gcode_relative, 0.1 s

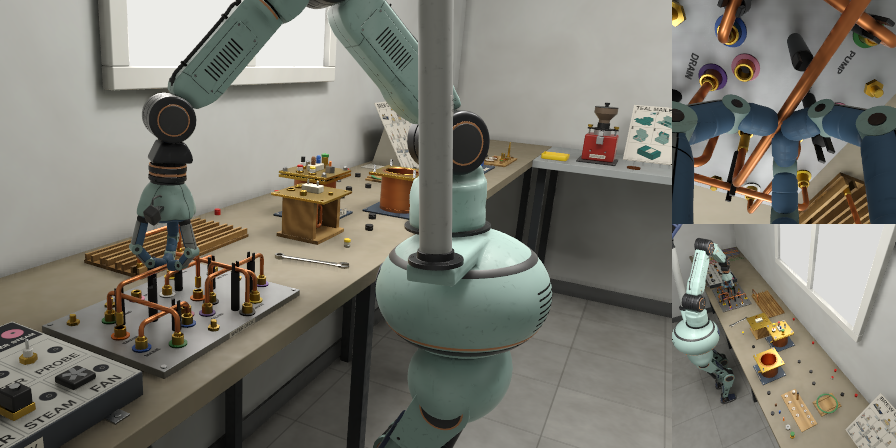R 322 400 941, 2 4 -100, 100 0 2, 2, tips 0 -13 132, 5 4 131, -5 4 131. Base. Camera -363 1100 1306, 45 -85 -28, -88 -48 5

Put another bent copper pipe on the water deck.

G91 G1 X0.2 Y-0.6 Z-3.6 A0.0 B0.0 C0.0 S7.5
